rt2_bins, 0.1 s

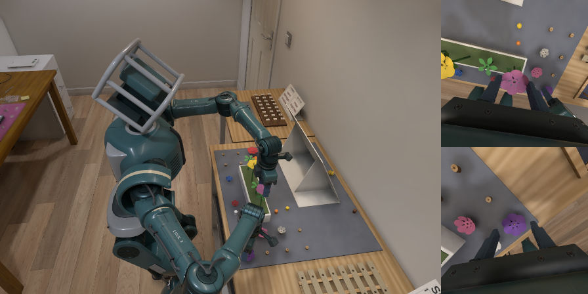R 365 -277 55, 0 0 -100, -51 -86 0, 66. L 455 -103 180, 0 0 -100, 1 -100 0, 53. Base. Camera 174 -807 1000, 12 76 -64, 99 -14 2

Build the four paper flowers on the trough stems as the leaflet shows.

0 128 128 128 128 128 128 102 128 128 127 128 128 127 141 128 128 128
